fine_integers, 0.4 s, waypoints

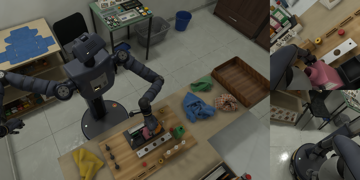R 30 -559 1020, 1 0 -100, -71 70 0, 20, tips 14 29 124, 23 65 125, 6 64 125, -10 40 66, -21 39 60. L 543 69 930, 1 -3 -100, -98 20 -1, 44, tips 14 -16 124, 23 -75 125, 5 -75 125, -10 -42 56, -22 -41 51. Base. Camera 787 -288 2056, -41 37 -83, 66 75 1
3000,-55890,101961,-12050,28950,-22,1984,1447,2933,12412,2336,6457,12540,580,6375,12495,-979,4047,6598,-2145,3883,5982,54313,6853,93023,19839,-24178,407,4356,1446,-1599,12427,2283,-7457,12531,533,-7453,12505,-1005,-4250,5610,-2188,-4141,5088,0,0,0

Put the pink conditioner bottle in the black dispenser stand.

2968,-55864,101986,-12051,28958,-12,1984,1447,2932,12412,2336,6457,12540,580,6375,12495,-979,4047,6598,-2145,3883,5982,54505,6528,92363,19853,-24180,-129,2896,1740,-5594,11131,2126,-5373,12019,511,-5376,11784,-1052,-4187,5672,-2114,-4062,5143,-3,3,-3
